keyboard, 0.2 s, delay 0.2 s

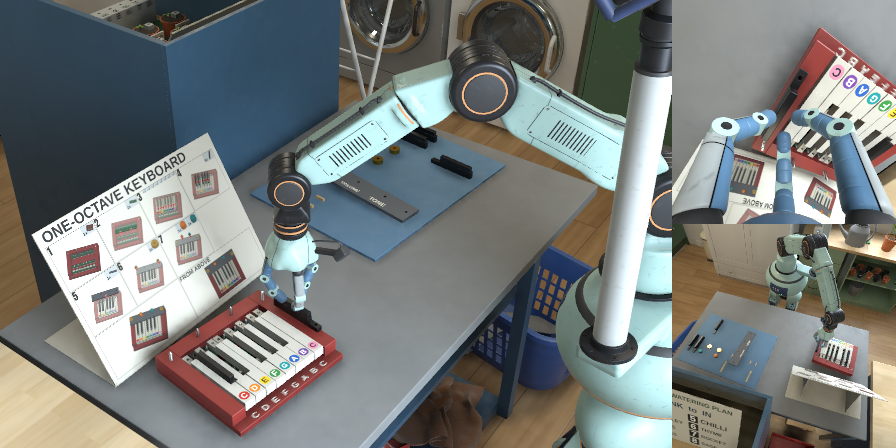R -66 1049 1223, 1 100 0, -67 1 -74, 22, tips 0 -19 147, 16 9 147, -17 9 147. Base. Camera 1140, 1 59 81, 100 -1 0

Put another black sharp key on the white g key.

> f5 x1
